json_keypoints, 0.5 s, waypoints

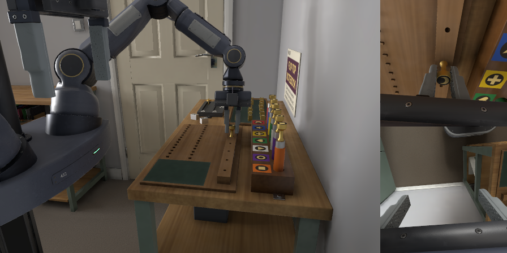R 377 -252 1091, 0 0 -100, 0 100 0, 110. L 537 262 853, 0 -24 -97, 100 0 0, 20. Base. Camera 589 -552 1136, -21 92 -32, 98 21 -3
{"right": {"points": [376.8, -251.4, 1211.2, 376.5, -316.6, 1091.3, 376.7, -186.6, 1091.2]}, "left": {"points": [536.7, 290.3, 969.5, 556.8, 261.6, 853.0, 517.0, 261.5, 852.9]}, "base": [0.0, 0.0, 0.000]}

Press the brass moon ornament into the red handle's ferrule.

{"right": {"points": [376.7, -251.1, 1211.3, 376.5, -316.3, 1091.4, 376.6, -186.3, 1091.2]}, "left": {"points": [537.7, 291.0, 997.6, 553.8, 262.4, 881.1, 523.4, 261.9, 881.0]}, "base": [0.1, 0.0, 0.000]}
